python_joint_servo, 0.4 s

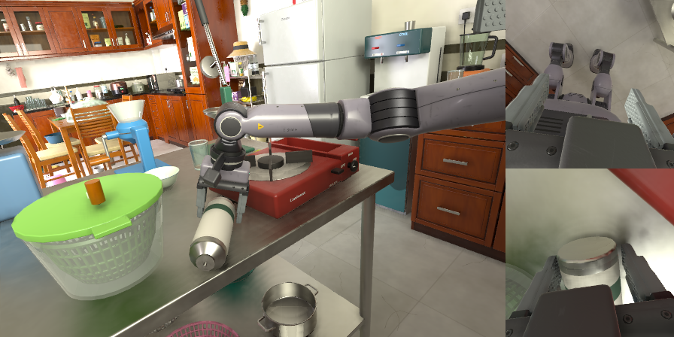R joints 73 28 -55 42 -126 81 -87, 656 -369 37, 27 -7 -96, -96 -10 -26, 74. L joints 139 4 -97 77 -42 97 -106, 341 -17 350, 0 0 -100, 0 -100 0, 94. Torso joints 303. Camera 483 171 338, 16 -92 -35, -99 -12 -11
right.servo_j([1.281, 0.486, -0.964, 0.731, -2.202, 1.412, -1.520])
right.gripper.move(0.074)
left.servo_j([2.424, 0.069, -1.700, 1.352, -0.727, 1.700, -1.856])
left.gripper.move(0.094)
torso.move(0.303)

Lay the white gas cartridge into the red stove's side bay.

right.servo_j([1.280, 0.488, -0.964, 0.735, -2.202, 1.413, -1.516])
right.gripper.move(0.055)
